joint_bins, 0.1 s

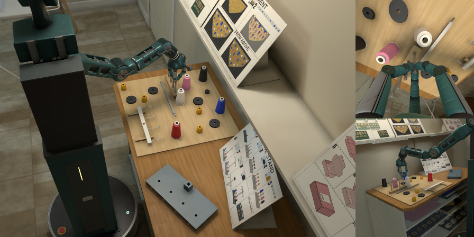R joints 71 48 55 -12 -65 -161, 253 -582 135, 0 0 -100, -2 100 0, 3, tips 0 -10 151, 9 5 152, -8 5 151. Torso joints 709. Base. Camera -1142 -76 1440, 63 -24 -74, -32 -95 4

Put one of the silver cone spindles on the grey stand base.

128 128 133 128 123 127 37 128 128 128 128 128 128 128 128 128 128 128 128 128
